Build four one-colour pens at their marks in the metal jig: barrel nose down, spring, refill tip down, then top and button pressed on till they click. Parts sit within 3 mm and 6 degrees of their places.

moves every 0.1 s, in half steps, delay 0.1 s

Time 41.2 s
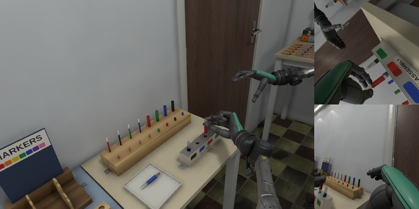C531 R581620463421552467438430537096t515488623i521606624m504606625r487607622l472604602e713589457 L535627419416500554446498416008t515465625i523441625m506442626r490459564l479460557e540600294

L500532500
L500532500
L500530500
L500520500
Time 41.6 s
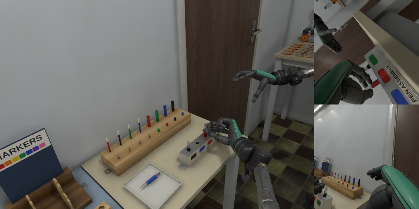C531 R581620463421552467438430537096t515488623i521606624m504606625r487607622l472604602e713589457 L534635419416499554446498416008t515465625i523441625m506442626r490459564l479460557e543604295

hold
hold
hold
L500500500t500498500i500501500m500501500
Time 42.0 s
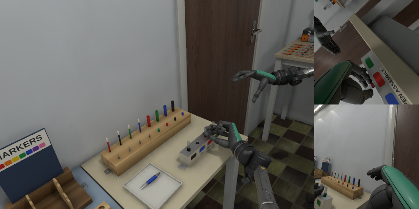C531 R581620463421552467438430537096t515488623i521606624m504606625r487607622l472604602e713589457 L534637419416500554446498416008t515465625i523441625m506442626r490459564l479460557e543604296

Lt501500500i500500501m500501500
Lt500501500i500499500m500499500
L501496498t500502500i500498500m500498500
L501476498t500502500i500497500m500497500e492486499
